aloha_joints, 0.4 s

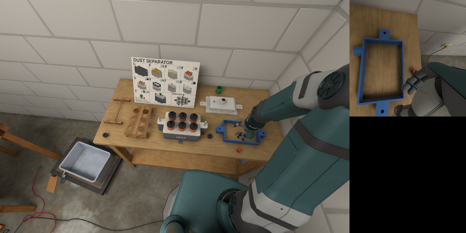R joints 2 21 134 22 117, 443 11 136, 33 52 -78, -36 -70 -62, 34, tips 15 22 124, 21 71 126, 5 72 126. Torso joints 709. Base. Head 21 58. Camera 4 197 826, 49 19 -85, 35 -94 0
[0.032, 0.372, 2.335, 0.384, 2.050, 0.36, 0.015, 0.022, 0.124, 0.021, 0.071, 0.126, 0.005, 0.072, 0.126, 0.709, 0.000, 0.000, 0.000, 0.360, 1.017]

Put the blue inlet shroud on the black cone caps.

[0.068, 0.412, 2.291, 0.468, 2.318, 0.36, 0.015, 0.022, 0.124, 0.021, 0.071, 0.126, 0.005, 0.072, 0.125, 0.709, 0.000, 0.000, 0.000, 0.360, 1.017]
